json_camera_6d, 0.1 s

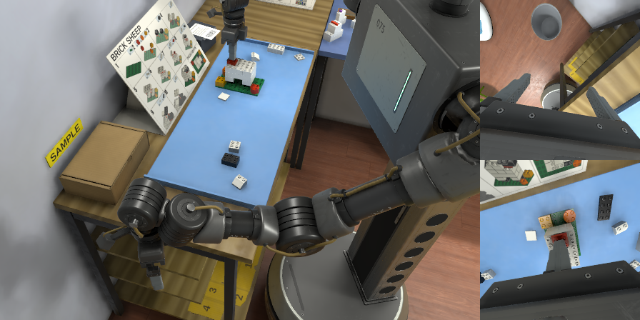R -26 -361 1400, -3 67 75, 31 -70 64, 0. L -183 219 890, -3 67 74, -18 -74 65, 110. Base. Camera 927, 3 -67 -75
{"right": {"position": [-0.026, -0.361, 1.400], "rotation": [-0.950, -0.253, 0.182, 0.310, -0.702, 0.641], "gripper": 0.000}, "left": {"position": [-0.183, 0.219, 0.890], "rotation": [-0.983, 0.115, -0.145, -0.183, -0.736, 0.652], "gripper": 0.110}, "base": [0.000, 0.000, 0.000]}

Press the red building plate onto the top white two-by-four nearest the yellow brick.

{"right": {"position": [-0.026, -0.357, 1.405], "rotation": [-0.950, -0.254, 0.181, 0.310, -0.702, 0.641], "gripper": 0.000}, "left": {"position": [-0.183, 0.219, 0.890], "rotation": [-0.983, 0.115, -0.145, -0.183, -0.736, 0.651], "gripper": 0.110}, "base": [0.000, 0.000, 0.000]}
